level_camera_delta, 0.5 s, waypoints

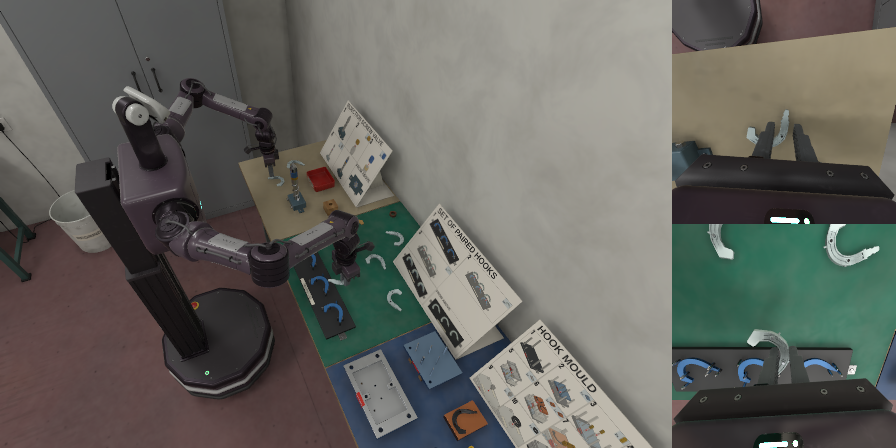R 33 1125 751, 0 100 -1, 49 -1 -87, 14. L -302 1164 1377, 0 100 0, -22 0 98, 26. Base. Camera 1207, 0 74 67, 100 0 0

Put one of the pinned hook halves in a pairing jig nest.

R440505577499395501486 L500504501500500500500 B500500500
